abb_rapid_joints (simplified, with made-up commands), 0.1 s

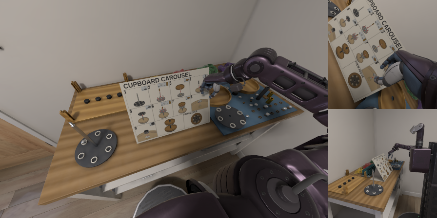R joints 93 104 -77 124 94 -64 2, 363 -368 212, 5 -3 -100, 95 32 4, 15, tips 13 20 105, 13 59 106, 6 36 62, -8 34 55, -18 33 50. Torso joints 650. Base. Head -26 49. Camera 119 -38 529, 59 -29 -75, -45 -90 0
MoveAbsJ [92.8,104.1,-77.4,124.3,94.5,-64.1,1.8], v10, fine, tool0;
g_MoveTo 15.3;
Set_thumb [13.1,19.8,104.6];
Set_index [12.9,59.2,105.9];
Set_middle [5.7,36.0,61.9];
Set_ring [-8.2,33.8,55.4];
Set_little [-17.9,32.9,49.8];
Set_torso [650.1];
Set_base [0.0,0.0,0.0];
Set_head [-26.5,48.6];

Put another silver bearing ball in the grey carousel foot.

MoveAbsJ [90.4,108.5,-78.7,119.5,91.3,-62.4,-0.6], v400, fine, tool0;
g_MoveTo 15.4;
Set_thumb [13.0,19.9,104.6];
Set_index [12.8,59.5,106.0];
Set_ring [-8.2,33.8,55.9];
Set_little [-17.4,33.0,49.1];
Set_base [0.1,0.0,0.0];
